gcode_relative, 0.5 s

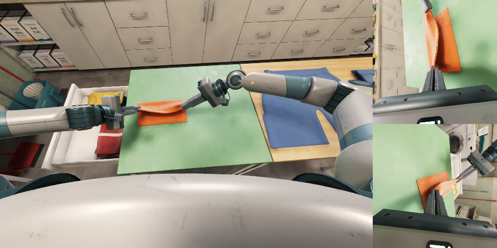R 504 10 888, -9 79 -60, 24 60 76, 3. L 491 235 883, 58 -36 -73, -80 -7 -60, 3. Base. Head 0 63. Camera 118 1 1467, 45 0 -89, 0 -100 0

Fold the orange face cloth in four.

T1 G91 G1 X-8.4 Y-2.4 Z-9.0 A0.1 B-4.7 C3.9 S3.4
T2 G91 G1 X-8.3 Y2.0 Z-6.8 A0.1 B-3.1 C0.2 S3.5
